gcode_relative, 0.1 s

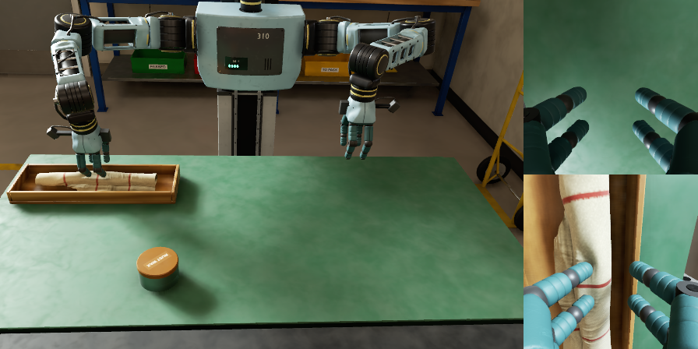R 442 -395 55, -25 0 -97, -97 -1 25, 33, tips 18 -24 131, 19 25 131, -19 25 131, -19 -25 131. L 482 249 142, 0 0 -100, 100 -1 0, 44, tips 18 30 131, 19 -30 131, -19 -30 131, -19 31 131. Base. Camera 1448 -42 706, -83 6 -56, 4 100 4

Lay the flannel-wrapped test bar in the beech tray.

T1 G91 G1 X-6.1 Y0.9 Z-0.3 A0.0 B0.0 C0.0 S25.7
T1 M100 (thumb) -0.8 4.8 -1.9
T1 M100 (index) 0.0 -5.0 -2.0
T1 M100 (middle) 0.0 -5.0 -1.0
T1 M100 (ring) 0.0 5.6 -1.1
T2 G91 G1 X0.0 Y0.0 Z0.0 A0.0 B0.0 C0.0 S44.1
